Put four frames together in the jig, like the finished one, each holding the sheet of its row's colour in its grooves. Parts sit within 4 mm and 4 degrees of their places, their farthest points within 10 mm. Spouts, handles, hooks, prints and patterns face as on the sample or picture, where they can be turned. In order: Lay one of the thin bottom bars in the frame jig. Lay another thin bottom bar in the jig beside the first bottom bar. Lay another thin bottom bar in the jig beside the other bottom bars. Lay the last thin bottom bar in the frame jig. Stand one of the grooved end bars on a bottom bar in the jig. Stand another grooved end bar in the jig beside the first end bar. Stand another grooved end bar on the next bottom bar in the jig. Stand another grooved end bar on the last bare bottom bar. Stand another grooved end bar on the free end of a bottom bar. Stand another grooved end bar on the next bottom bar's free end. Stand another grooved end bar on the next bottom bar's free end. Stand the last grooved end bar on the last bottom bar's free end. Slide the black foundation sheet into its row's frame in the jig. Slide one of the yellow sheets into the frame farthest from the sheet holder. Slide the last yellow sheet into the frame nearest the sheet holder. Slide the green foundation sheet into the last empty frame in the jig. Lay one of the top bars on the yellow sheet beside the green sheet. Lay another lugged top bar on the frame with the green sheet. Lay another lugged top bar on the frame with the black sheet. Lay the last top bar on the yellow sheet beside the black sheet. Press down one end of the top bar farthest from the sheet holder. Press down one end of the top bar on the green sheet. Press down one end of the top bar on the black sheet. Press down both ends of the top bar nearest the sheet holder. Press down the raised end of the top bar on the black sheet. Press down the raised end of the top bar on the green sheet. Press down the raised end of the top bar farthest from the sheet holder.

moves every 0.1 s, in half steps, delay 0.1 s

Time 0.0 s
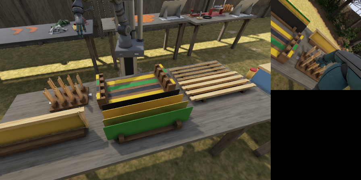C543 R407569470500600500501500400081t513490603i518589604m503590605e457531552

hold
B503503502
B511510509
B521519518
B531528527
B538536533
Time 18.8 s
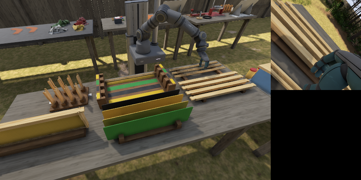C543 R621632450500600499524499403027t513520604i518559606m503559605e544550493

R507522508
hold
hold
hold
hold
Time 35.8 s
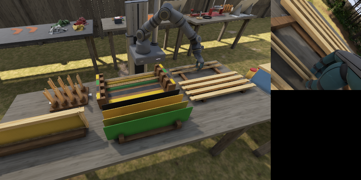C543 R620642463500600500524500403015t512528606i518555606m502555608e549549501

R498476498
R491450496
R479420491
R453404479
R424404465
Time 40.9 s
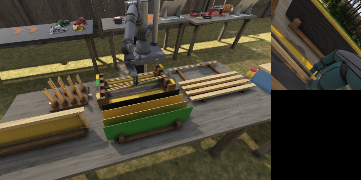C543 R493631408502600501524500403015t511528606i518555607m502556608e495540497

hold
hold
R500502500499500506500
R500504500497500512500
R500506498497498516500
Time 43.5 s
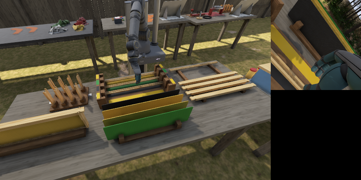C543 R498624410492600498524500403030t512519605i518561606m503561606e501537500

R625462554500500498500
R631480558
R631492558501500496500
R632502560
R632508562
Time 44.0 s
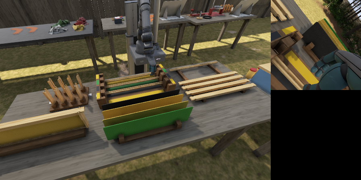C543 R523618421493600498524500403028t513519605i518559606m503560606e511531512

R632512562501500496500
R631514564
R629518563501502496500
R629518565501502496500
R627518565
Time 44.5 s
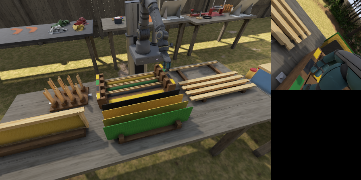C543 R549621433494600499524500403028t513519605i518559606m503560606e516530518

R627518567501500496500
R626516569501500496500
R626516571
R625518573501500496500
R625520573501500496500
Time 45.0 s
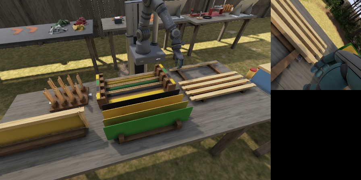C543 R574624447496600499524500403028t513519605i518559606m503560606e522531517

R623520572
R623520574501500496500
R620524576
R618526577501500496500
R613532574
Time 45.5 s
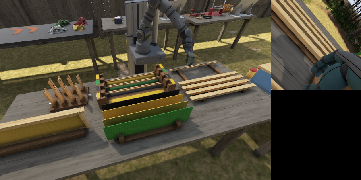C543 R599629462498600500524500403028t513519605i518559606m503560606e532534514

R605534570501500496500
R582538555
R557536539
R530526521
hold
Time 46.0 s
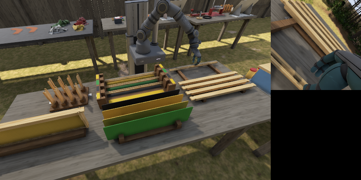C543 R617636473499600500524500403028t513519605i518559606m503560606e546541512

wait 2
R498500500
hold
R498506500
R498516500
R498526500
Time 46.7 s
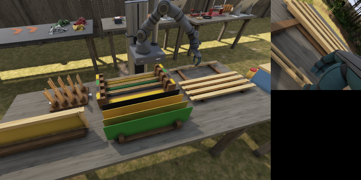C543 R618637474500600500524500403028t513519605i518559606m503560606e548542511

R498530500
R498526500
R498516500
hold
hold
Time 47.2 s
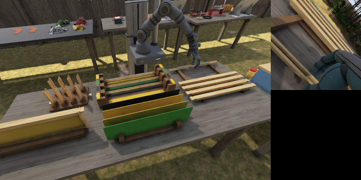C543 R618642474500600500524500403028t513519605i518559606m503560606e550544511

hold
hold
hold
hold
R497498497
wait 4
R498500500t499505500i501497500m500497500
hold
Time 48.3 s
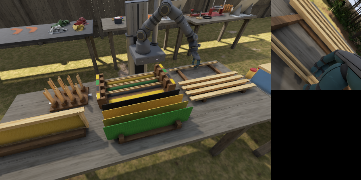C543 R618642474500600500524500403028t513519605i518559606m503560606e550544511

Rt500505500
Rt501505500i500497500m500497500
Rt501505500
Rt501505500i500497500m500497501
Rt500506499m500497500
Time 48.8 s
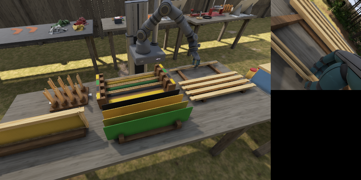C543 R618642474500600500524500403018t513526605i519556606m503556606e550544511

Rt500507499i499497500m499497500
Rt500509498m499497500
Rt499509498
Rt499510498
Rm500497501
Rm501497500
hold
R498492498
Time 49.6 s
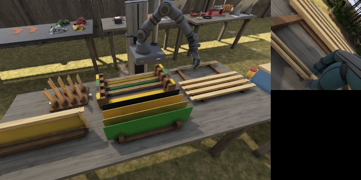C543 R618642474500600500524500403015t512528606i518556607m502556608e550544511

R498476498
R493450494
R482424488
R462410475
R436406457
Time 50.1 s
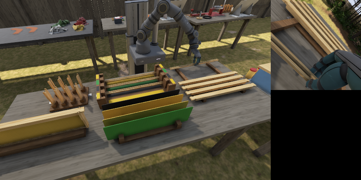C543 R616635473500600500524500403015t511529606i518556607m503557608e547542512

R411416439
R393432427
R384450421
R379464418
R375472415
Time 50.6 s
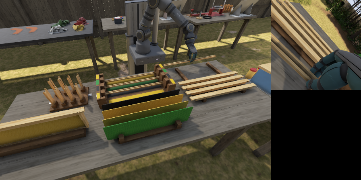C543 R598620461500600500524500403015t511529606i518556607m503557608e531533516

R375480415
R373486415
R373490415
R374492413
R374494413
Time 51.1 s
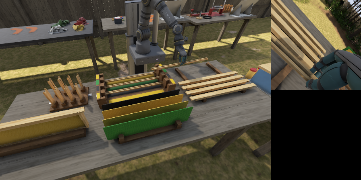C543 R574617445500600500524500403015t511529606i518556607m503557608e520530519

R374492413
R374494413
R374494413
R374494413
R372494412
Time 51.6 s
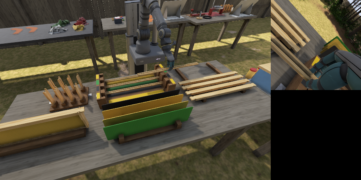C543 R549616428500600500524500403015t511529606i518556607m503557608e517530517

R371494414
R373496415
R373498415
R375500415
R373502415498500502500
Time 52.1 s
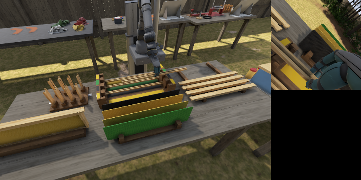C543 R524615411500600500524500403015t511529605i518556607m503557608e512533506

R377506416
R381512418
R397518430
R419526447
R448524466
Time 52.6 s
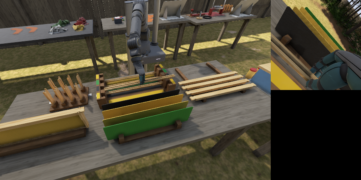C543 R501617395499600500524500403015t511529605i518556607m503557609e503541493

R473518482
hold
hold
hold
hold
hold
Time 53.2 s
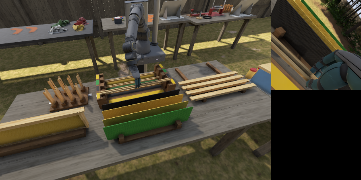C543 R496620392499600499524500403015t511529605i518556607m503557609e499544488

hold
R502500502
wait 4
R500504502500502498500
R499510504500506498500
R499518504
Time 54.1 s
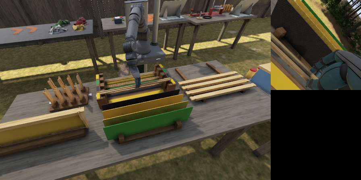C543 R497620392499600499524500403015t511529605i518556607m503557609e500544489

R499526504
R502536502
R500544500
R500546500
R500544500
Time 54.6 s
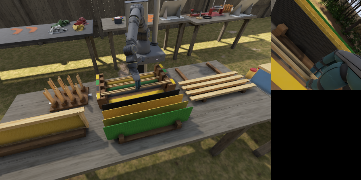C543 R497626393500600500521500402015t511529605i518556607m503557609e499545488

R500532500
R500518500
hold
hold
hold
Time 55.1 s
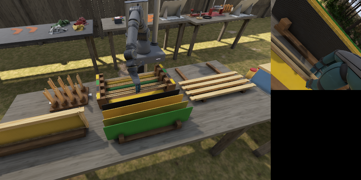C543 R497632393500600500521500402015t511529605i518556607m503557609e498547486

hold
R500514500
R500528500
R500540500
R500542500
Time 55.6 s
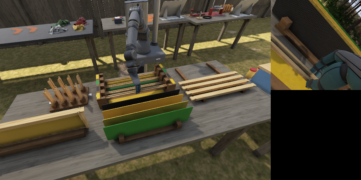C543 R497634393500600500521500402015t511529605i518556607m503557609e497548485

R500532500
hold
hold
hold
hold
